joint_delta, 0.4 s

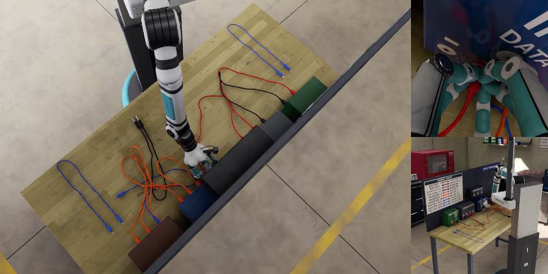R joints 10 75 89 -39 -34 122, 730 -22 53, 70 24 -67, 11 -97 -23, 9, tips 0 -12 142, 8 -3 140, 6 8 141, -4 15 144, -13 -10 144. Torso joints 932. Base. Camera 951 -175 1351, -27 15 -95, 37 93 4

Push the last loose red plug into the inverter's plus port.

R508487526503485487503t500497500i503500499m502503500r498502499l497499499
